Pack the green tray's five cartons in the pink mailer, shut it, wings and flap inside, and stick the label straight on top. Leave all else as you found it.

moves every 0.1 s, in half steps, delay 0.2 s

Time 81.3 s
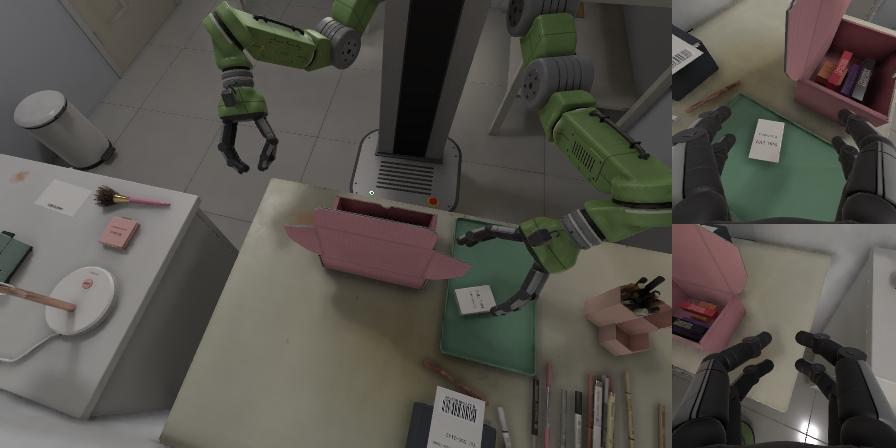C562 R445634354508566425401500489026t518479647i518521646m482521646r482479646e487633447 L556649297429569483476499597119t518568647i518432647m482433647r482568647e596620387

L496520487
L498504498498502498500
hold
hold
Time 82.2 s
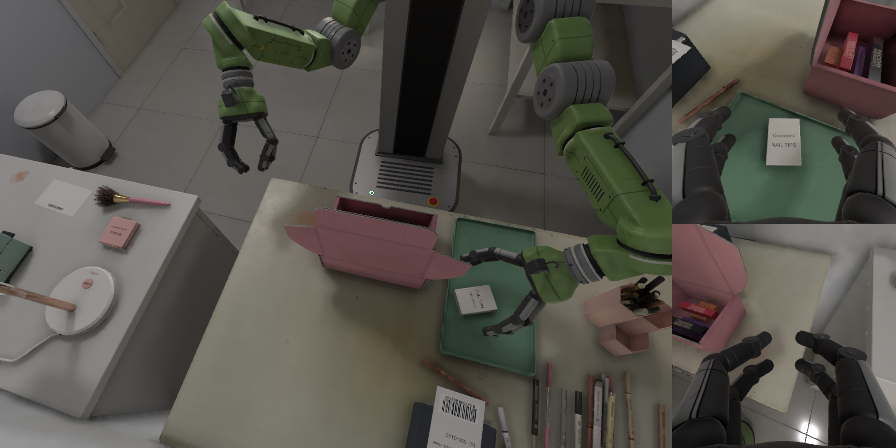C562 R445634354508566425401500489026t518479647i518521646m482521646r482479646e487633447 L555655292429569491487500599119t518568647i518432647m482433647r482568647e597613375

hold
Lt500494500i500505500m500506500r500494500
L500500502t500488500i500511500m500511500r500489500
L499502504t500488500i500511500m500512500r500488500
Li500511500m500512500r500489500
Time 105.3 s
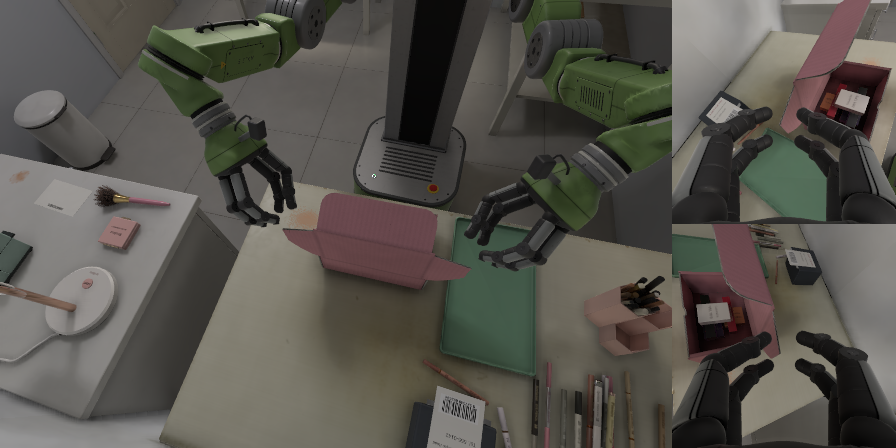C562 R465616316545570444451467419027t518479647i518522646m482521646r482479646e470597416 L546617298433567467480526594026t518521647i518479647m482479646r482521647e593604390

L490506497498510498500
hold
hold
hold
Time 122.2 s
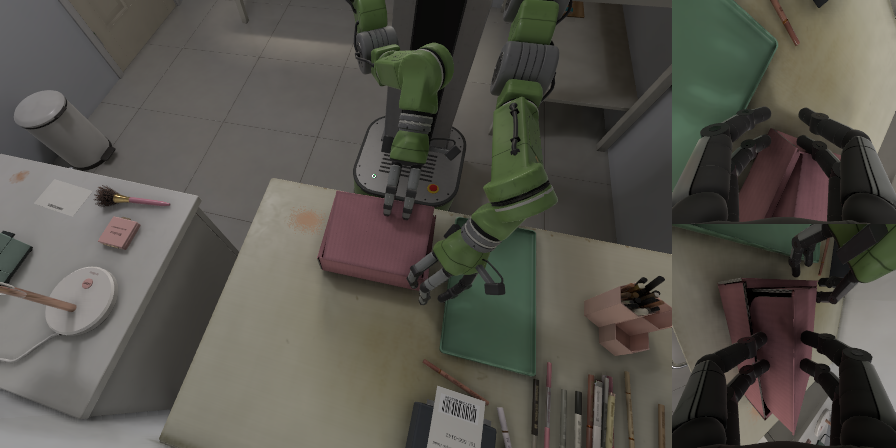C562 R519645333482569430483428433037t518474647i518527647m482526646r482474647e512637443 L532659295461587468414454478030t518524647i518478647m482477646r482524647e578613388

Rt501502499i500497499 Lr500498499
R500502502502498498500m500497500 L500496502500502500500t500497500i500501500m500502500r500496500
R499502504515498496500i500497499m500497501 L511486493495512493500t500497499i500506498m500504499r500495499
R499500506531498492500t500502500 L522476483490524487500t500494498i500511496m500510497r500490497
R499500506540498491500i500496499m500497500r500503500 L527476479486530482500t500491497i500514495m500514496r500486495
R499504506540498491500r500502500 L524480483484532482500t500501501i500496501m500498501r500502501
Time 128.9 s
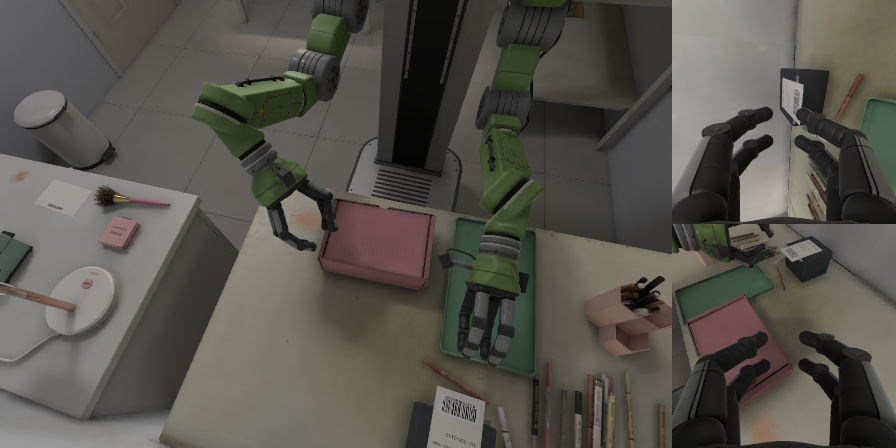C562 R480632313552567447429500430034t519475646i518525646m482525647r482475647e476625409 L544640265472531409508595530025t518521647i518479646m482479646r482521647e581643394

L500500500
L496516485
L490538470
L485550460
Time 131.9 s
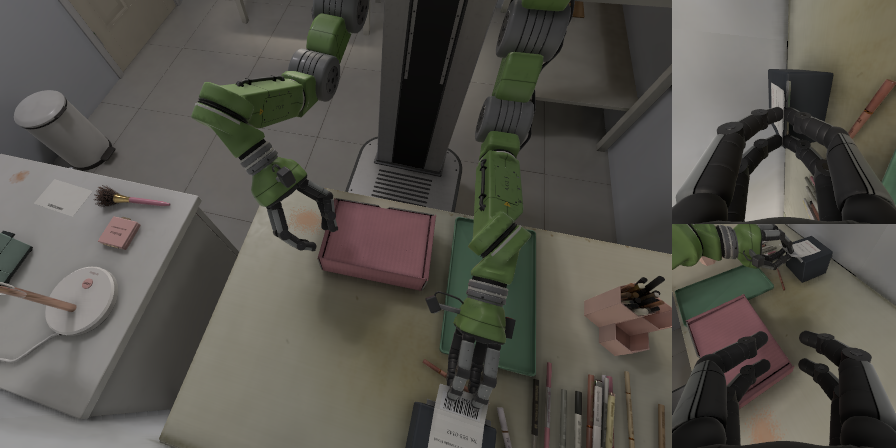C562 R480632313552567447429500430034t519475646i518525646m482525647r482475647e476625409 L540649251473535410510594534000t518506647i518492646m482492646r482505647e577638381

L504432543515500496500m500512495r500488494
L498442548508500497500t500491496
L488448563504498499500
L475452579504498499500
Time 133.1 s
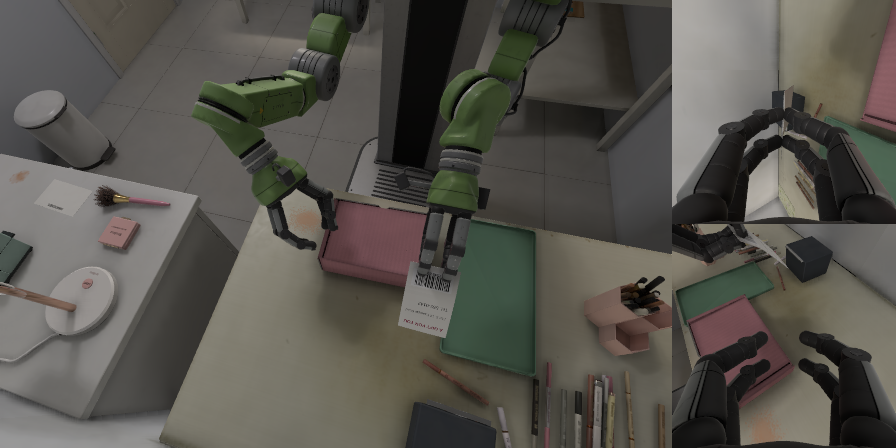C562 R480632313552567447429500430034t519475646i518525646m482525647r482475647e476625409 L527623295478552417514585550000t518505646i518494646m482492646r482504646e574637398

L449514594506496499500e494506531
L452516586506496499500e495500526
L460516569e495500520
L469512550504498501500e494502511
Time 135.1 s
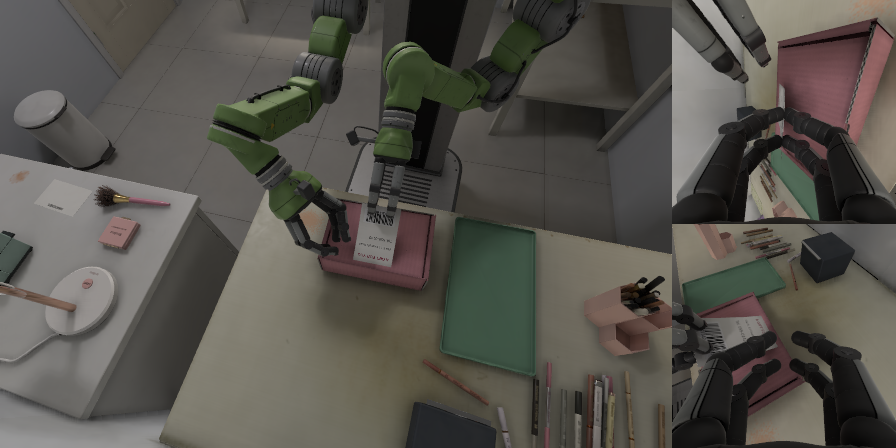C562 R488638312557567453436500423014t519485646i518516646m482513647r482489647e478626408 L510640330481562424511579561000t518505646i518494646m482492646r482504646e577642413

R535514495500492500500t500504500i500495500m500495500 L503522504513500496500
R535514495500492500500t499504500i500495500m500495499 L501520504512500498500
R535516495t499504500i500495500m500496499r500502499 L501512504
R535520497t500504500i500495500
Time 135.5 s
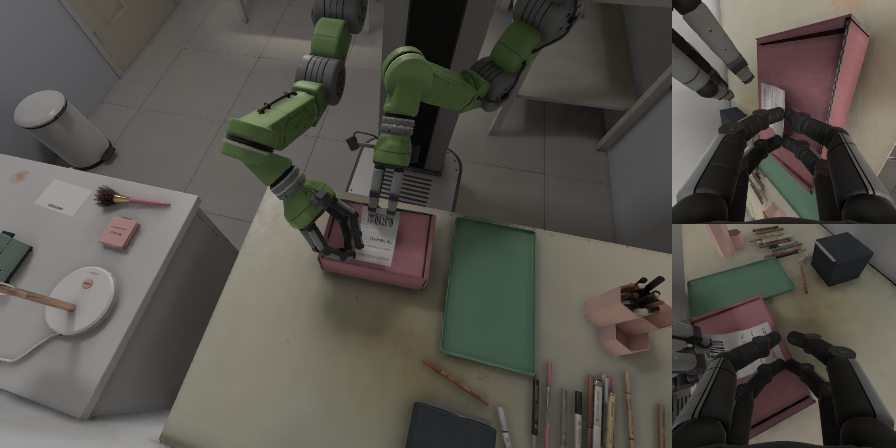C562 R495641310560567456441501419005t519490646i518511646m482508647r482494647e480627406 L511646331483569430513572568000t518505646i518494646m482492646r482504646e577641412

R529522498t500501499i500498499m500496498r500505498 L502500502
R520522501t500505498i500493497m500490496r500510496
R510522501t500504498i500494497m500491497r500508496
R504520503t500503499i500495498m500492497r500507497
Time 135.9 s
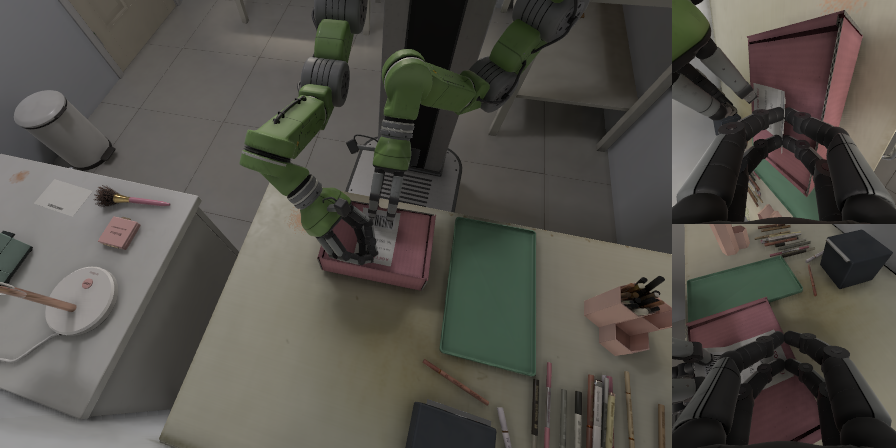C562 R502646309561567458443501418000t518494647i518507647m482507647r482494648e482628406 L511647332483572432513570571000t518505646i518494646m482492646r482504646e576641412

hold
R500520502m500494498r500506498
Lm500513494r500489495
Rr500505498
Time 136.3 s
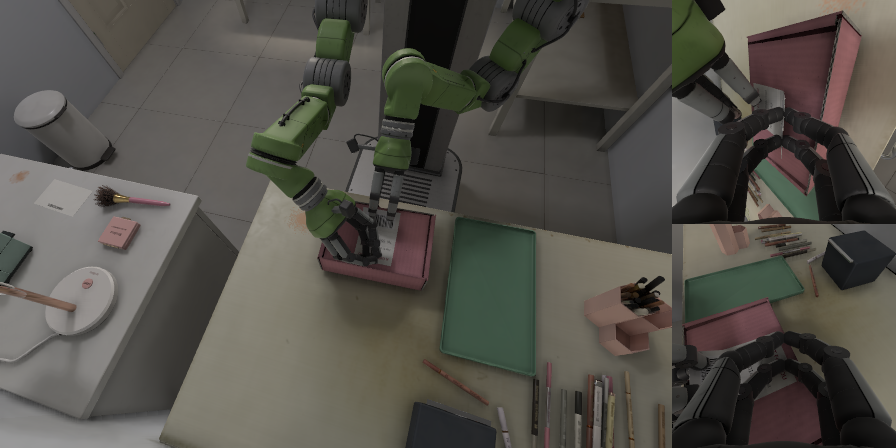C562 R503647309561566457442499418000t518494646i518507646m482506646r482495647e483629407 L511647332483572432513570570000t518505646i518493646m482492646r482504646e577641412

Rm500495498
Ri500496498
Rm500496498r500505498
L500500498
Rr500504498
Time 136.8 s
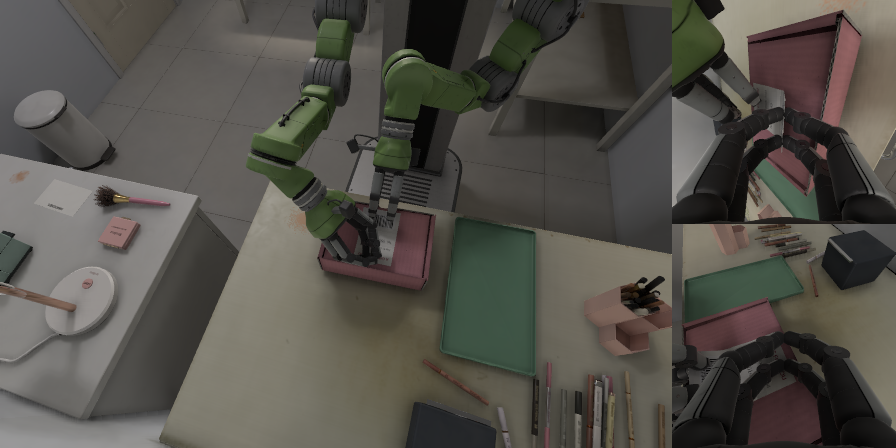C562 R503647308561566457442499418000t518494646i518507646m482506646r482494646e483629407 L511647332483572432513570570000t518505646i518493646m482492646r482504646e576641412

hold
Rt500502499m500497499
Rm500497499r500504499
Lt500495498i500506497m500506497r500494497
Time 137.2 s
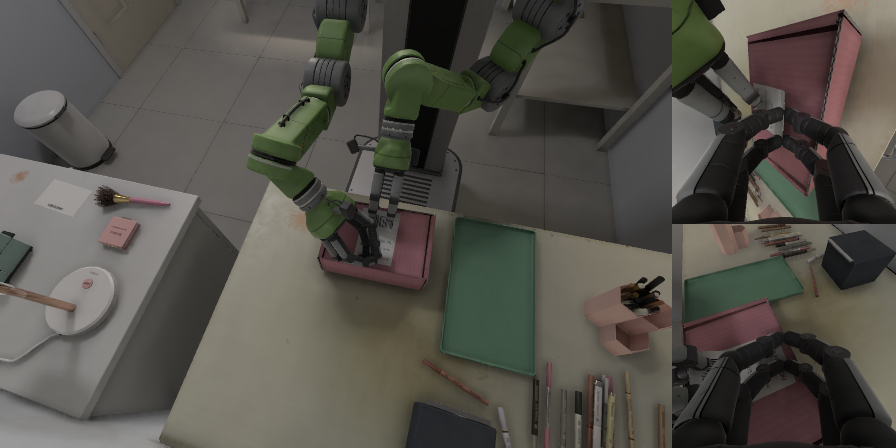C562 R503647308561566457442499418000t518494646i518507646m482506645r482494646e483629406 L511648332483572432513570571000t518505646i518493646m482492646r482504646e576641412

Rr500503499 Lt499500500i500501500m500501500r500499500
Lt500501500i500499500m500499500r500501500
Rm500498499 Lt500502500i500498500m500498500r500502500
Lt500502500i500498500m500498500r500502500
Rr500503499 L500498500t500503500i500497500m500497500r500503500
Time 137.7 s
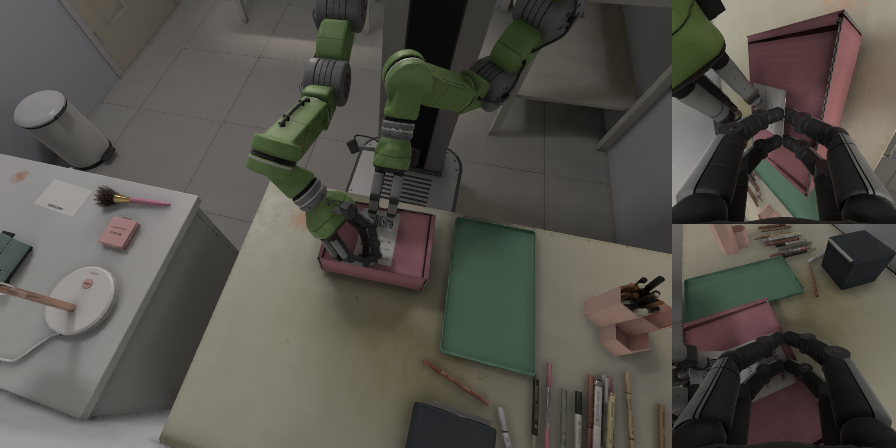C562 R503647308561566457442499418000t518494646i518507646m482506645r482494645e483629407 L511648332483572432513570571000t518506647i518493647m482491646r482505647e576641412

Lt500510500i500492500m500491500r500512500
Rr500502499 Lt500513499i500491500r500515499
Lt500512499i500493500m500495500r500514499
Lr500509498
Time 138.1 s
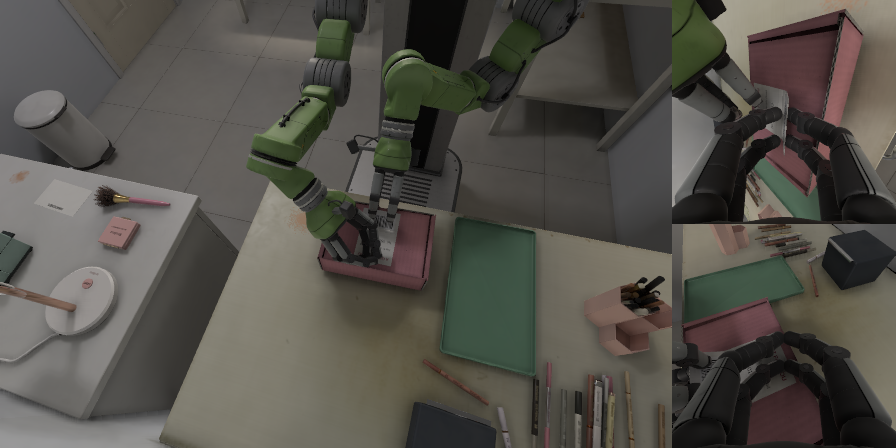C562 R503647308561566457443500418000t518494646i518507646m482506645r482494645e483629407 L511647331483572432513570571006t518511647i518489647m482487646r482510647e576641412

Rm500499500 L501498506504500499500
L501498510510500497500t500499499i500505498m500503499r500499499
L502496514517500496500t500493499i500510497m500508498r500492499
Rr500503500 L504494519517500496500t500490497i500514495m500513495r500487496
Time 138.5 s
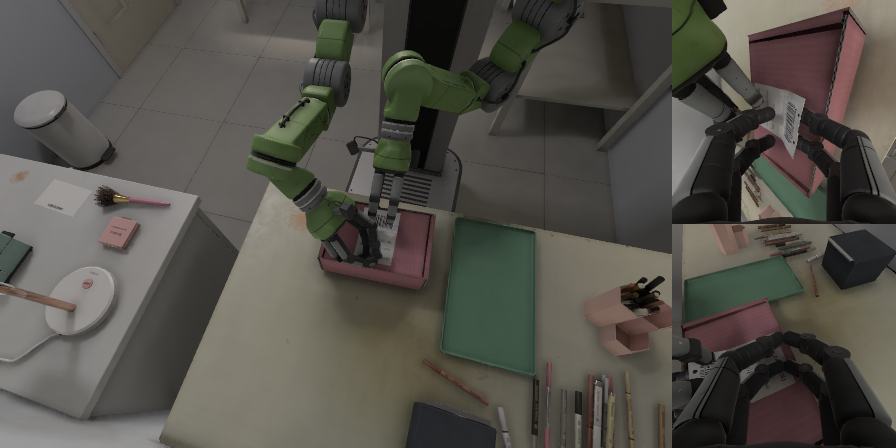C562 R503647308561566457442500418000t518494646i518507646m482506644r482493645e483629407 L511648331483572433513569571024t518522646i518482647m482482646r482520645e576641411

L504494519517500496500m500510496r500489497
L506494519517502496500t500494498i500506498m500507498r500492497
L504492515512502498500t500498500i500500501m500500501r500497499
Lt500501501i500497502m500498502r500500501
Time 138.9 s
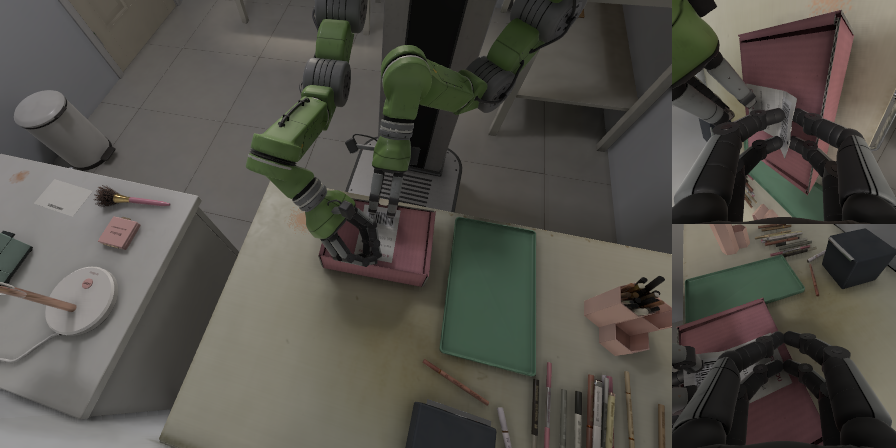C562 R503647309561567457442500418000t518494646i518507646m482506645r482491645e483629407 L511648333485579441515561578003t518514644i518495642m482493642r482510644e573638409

R500520502500498502500r500505500 Lt500502502i500497503m500498502r500502501
Rm500498500
Lt500505502i500489503m500490502r500510501
Lr500512501
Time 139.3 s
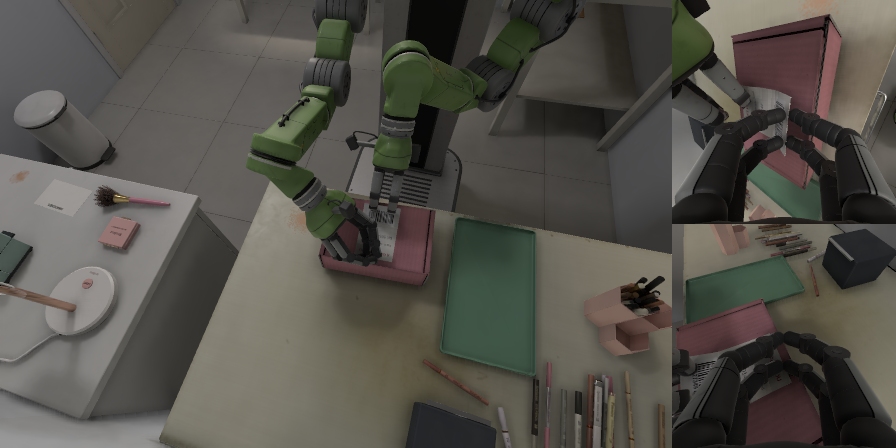C562 R503647309561567457443500418000t518494646i518507646m482506645r482492645e483629406 L511647335485582445516556581004t518513645i518493644m482492644r482509646e572637408

Lr500512501
Rt500502499m500498499 L501498504i500496500r500509500
R500518502i500497498r500505499 L501498506r500502500
L501500506r500497500
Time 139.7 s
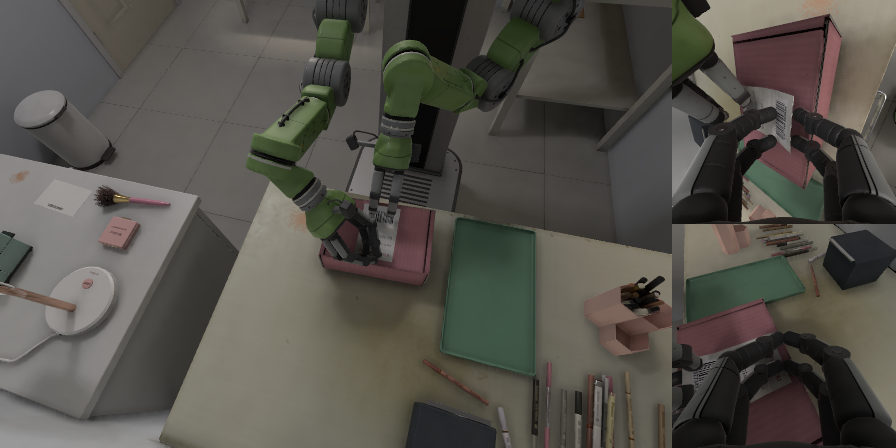C562 R503647309561567457443500418000t518494646i518507646m482506645r482492645e483629406 L511647335486583445516556581018t518517647i518484647m482483646r482519647e572637408

Rm500497499 L501500506
L501500506r500497500
Ri500496499 L501500506
L501500506
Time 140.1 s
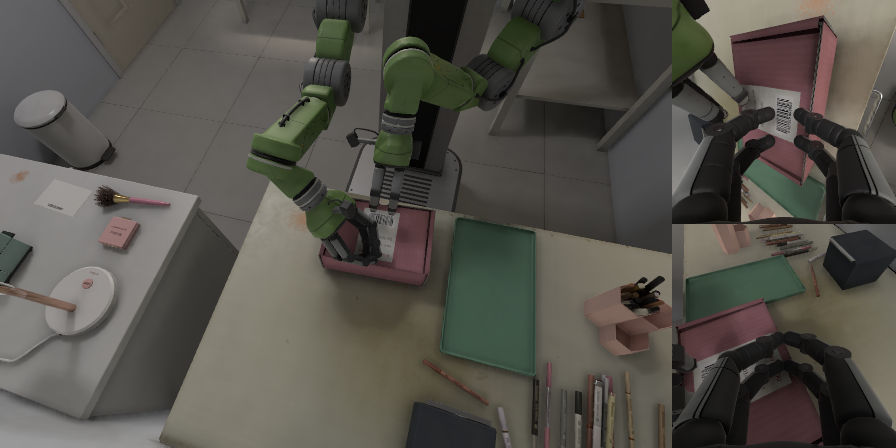C562 R503647309561567457443499418000t518494646i518507646m482506645r482493645e483629406 L512647337486583445516556581020t518518647i518482647m482482646r482520647e573637409

L501500504
hold
hold
L500502500
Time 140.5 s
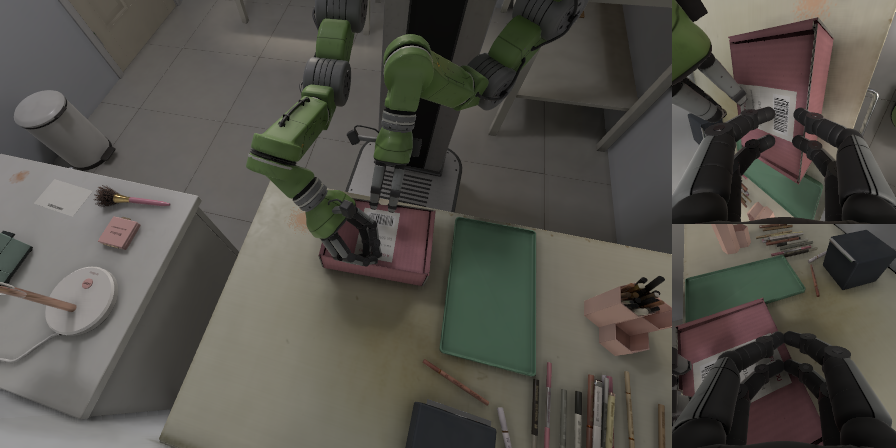C562 R503647309561567457443499418000t518494646i518507646m482506645r482493645e483629406 L512647338486583445516556581020t518518647i518482647m482482646r482518647e573637409

R500516502 L500500500
R500504500t500497499i500501499m500502500r500499500 L500490498494498501500
R496488501t500488500i500510500m500512501r500489501 L499478496487498504500
R478470499t500484501i500516501m500519502r500482502 L497472492485498506500
R459456503498502500500t500486501i500515501 L498472486485498504500
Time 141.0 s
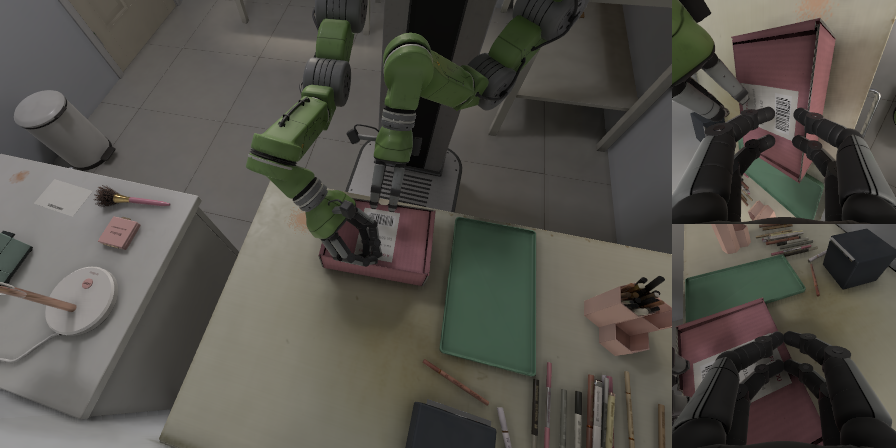C562 R503647309561567458443500418000t518492646i518507646m482507645r482492645e483629406 L512645337486581443515559580020t518518647i518482647m482482646r482518647e573637410

R441456516498512500500t500493500 L494474471488500502500
R431462533498522500500t500498500m500503500r500497500 L492482457494500501500
R425466546498528498500i500501500e493502523 L489488448e470498468
R424470554500532498500e491516549 L489494444e481498477
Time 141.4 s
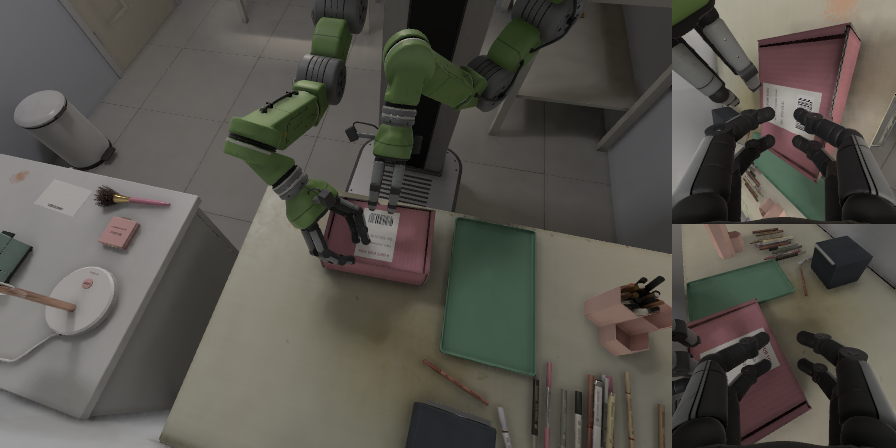C562 R493639310559567454438499421030t518477646i518523647m482524647r482476647e480626406 L511640332484575436513566574020t518518647i518482647m482482646r482518647e573638409

R424472556498534498500m500499500r500501500 L490504440502500500500
R424472556498534500500 L488512438506500499500
R424472554498534500500 L488522438508500499500
R429472551498532498500r500501500 L490524442506502499500
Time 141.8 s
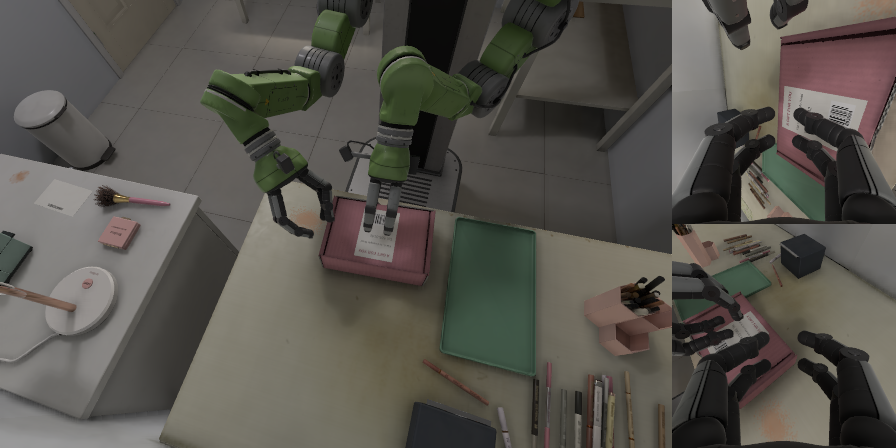C562 R477633321547565441422500438031t518477647i518523647m482524647r482476647e478629417 L508640320484576437513565575020t518518647i518482647m482482646r482518647e567635402

R451480536500522498500 L493528461506502499500
R473490521500512500500 L499530480
R491496509 L501528494502500500500
R499498504500502500500 L503522506
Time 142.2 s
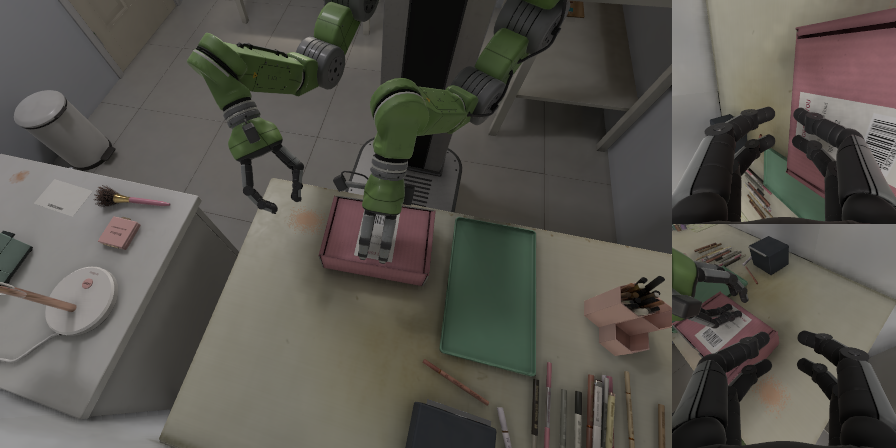C562 R464628329536564432411500454031t518477647i518523647m482524647r482477647e478630425 L506645309485580441514561578020t518518647i518482647m482482646r482518647e563633395

L508514527
L512510548498500502500
L512508558t500504501r500505501
L514508560498500500500t501505501r500507502
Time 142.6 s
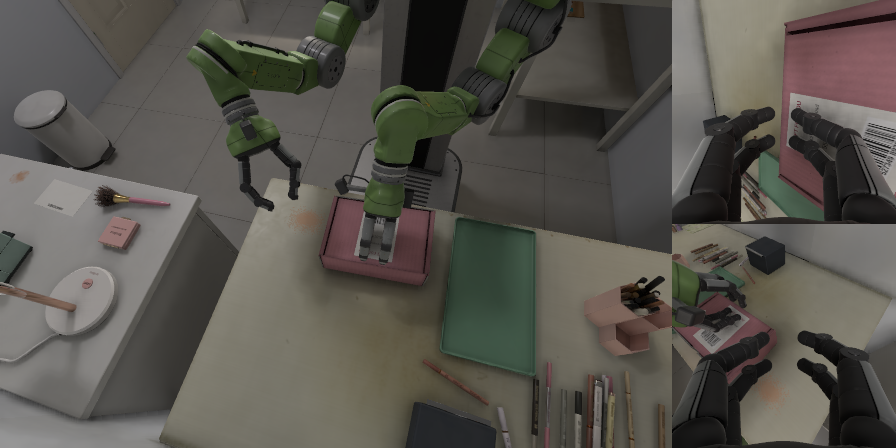C562 R463628330534564431411500455031t518477647i518523647m482524647r482477647e478630426 L507649312485579441514561578016t518514646i518482647m482482646r482513645e564634396

L514508560t501506501r500508502
L512508558498500500500t501506502
L512506558t500506502r500509503
L513500554498500500500t500506502r500510503
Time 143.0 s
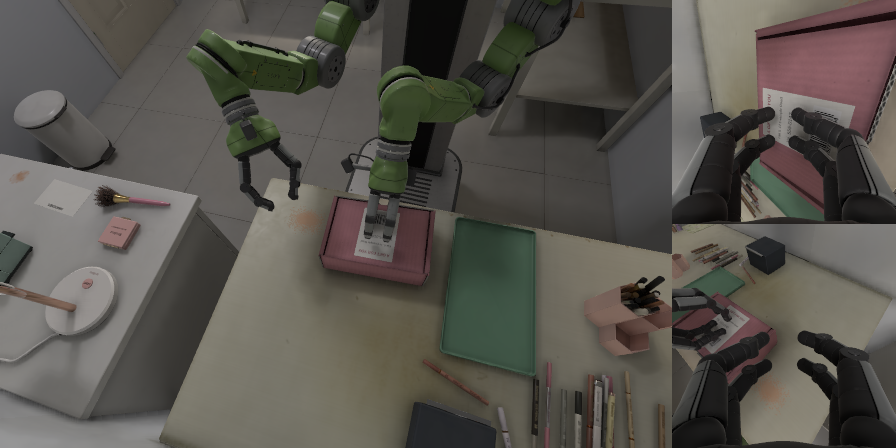C562 R463628330535564431411500455031t518477647i518523647m482524647r482477647e478630426 L509649324484578440513562577018t519516645i518482647m482482646r482514645e570637404

L511484542496500499500t500507502r500510503
L512466528494498501500r500509502
L527450506492498503500t499500500r500504501
L546444486492500503500t499497499r500497499
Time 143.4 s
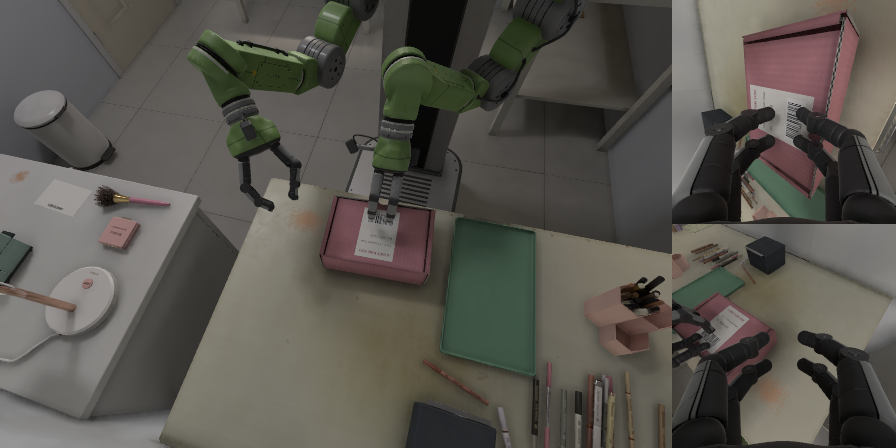C562 R463628330535564432411500455031t518477647i518523647m482524647r482477647e478630426 L511647333484576437513565575024t519521647i518482647m482482646r482522648e575639410

L560446472492500501500t500496499r500495499
L568448463492500501500
L570450459494498501500r500497499
L568450459494498501500
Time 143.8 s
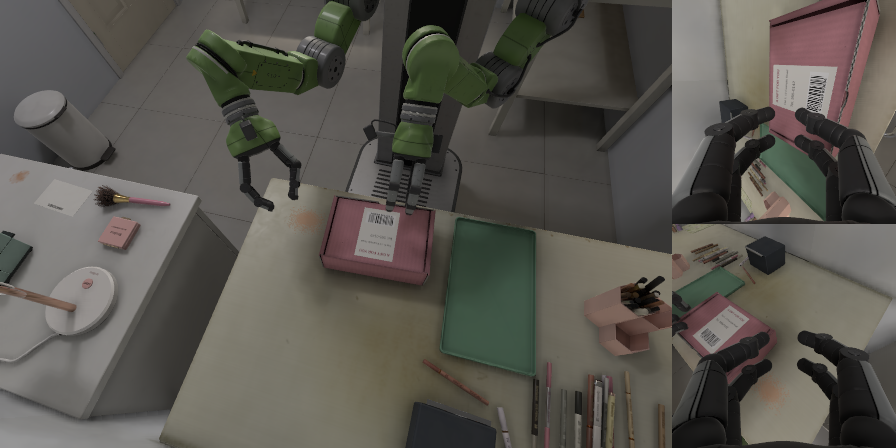C562 R463628330535564432411500455031t518477647i518523647m482524647r482477647e478630426 L520636330483572433512569571021t518519647i518482647m482482646r482520647e578638411

L564454462494500499500
L557458467494500499500
L537472481
hold
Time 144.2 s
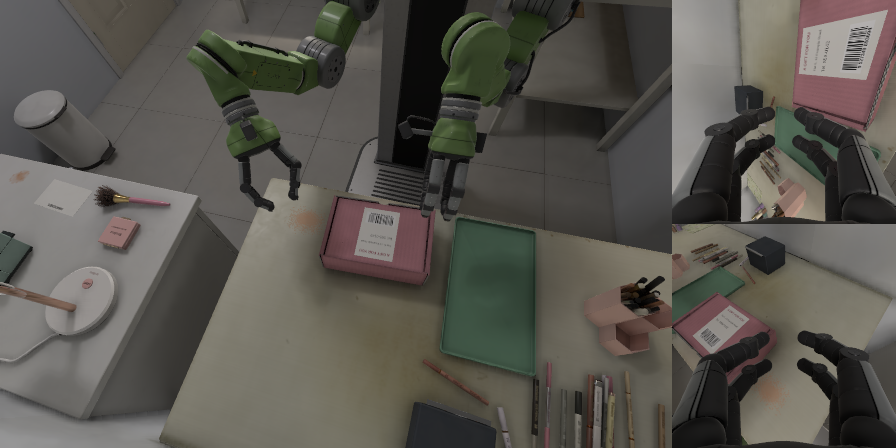C562 R463628330535564432411500455031t518477647i518523647m482524647r482477647e478630426 L534626321482569430512572568020t519518646i518482647m482482646r482518647e579636409

Le491518489
Re500498500 Le491516489
hold
hold
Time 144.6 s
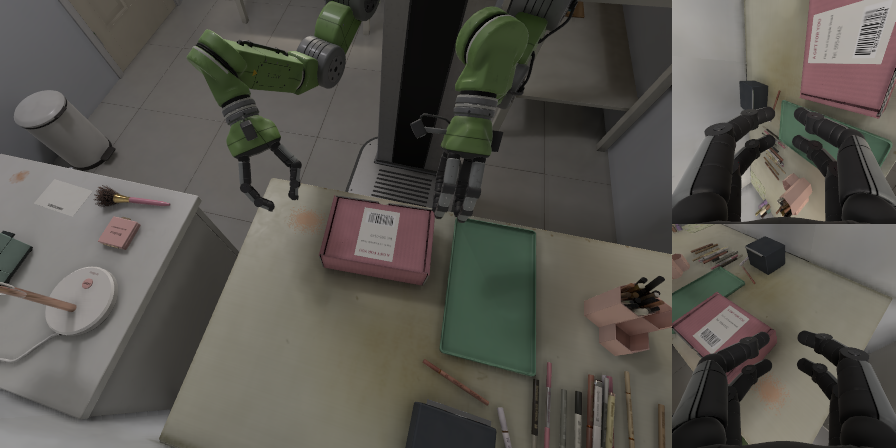C562 R463628330534564432411500455031t518477647i518523647m482524647r482477647e478630426 L537624319483568429511573568020t519518646i518482647m482482646r482518647e579636408

hold
hold
hold
L502498502
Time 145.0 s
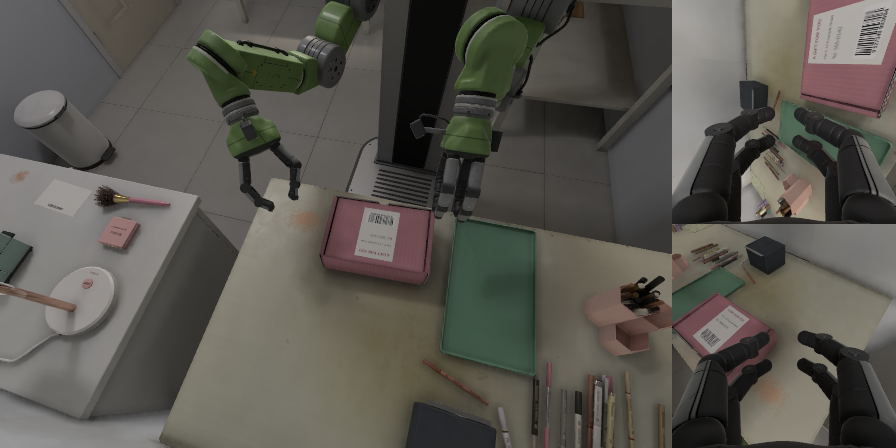C562 R463628330534564432411500455031t518477647i518523647m482524647r482477647e478630426 L537624319483568429511573568020t519518646i518482647m482482646r482518647e578637406

hold
hold
hold
hold
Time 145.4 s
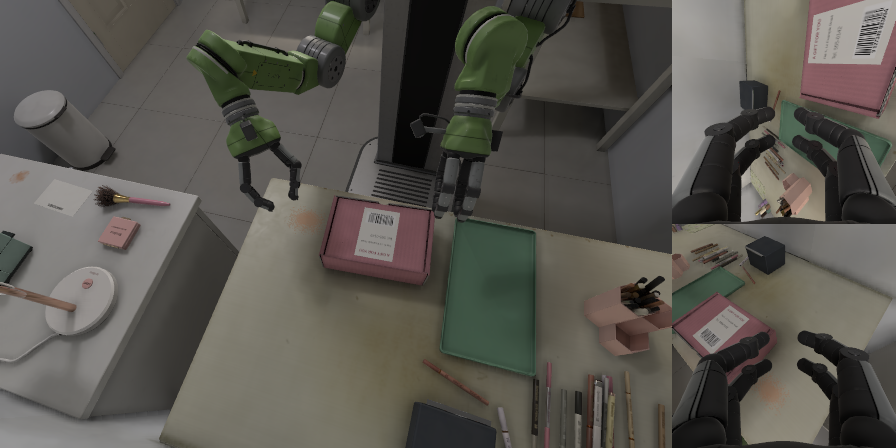C562 R463628330534564432411500455031t518477647i518523647m482524647r482477647e478630426 L537623319483569429511573568020t519518646i518482647m482482646r482518647e578637406

done
